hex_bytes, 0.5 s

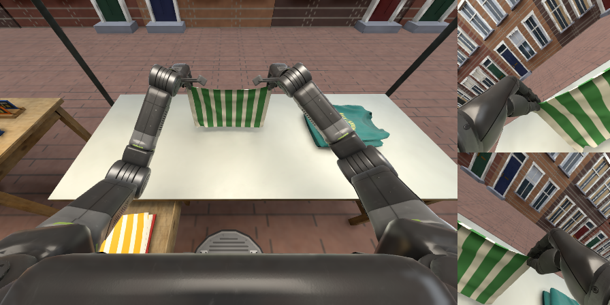R 174 360 609, 0 88 47, 0 -47 88, 0, tips 15 37 125, 20 50 126, 3 51 126, -12 47 122, -28 49 109. L -168 361 608, 0 88 47, 0 47 -88, 0, tips 15 -42 126, 22 -53 127, 2 -49 126, -13 -47 122, -27 -49 110. Base. Head 0 54. Camera 1446, 0 81 58, 100 0 0

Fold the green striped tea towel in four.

7FD5F394A7B5800800FFF8008008008008008008008008008008008008008008007FEA05946859802803FFF800800800800800800800800800800800800800800800800800800800800
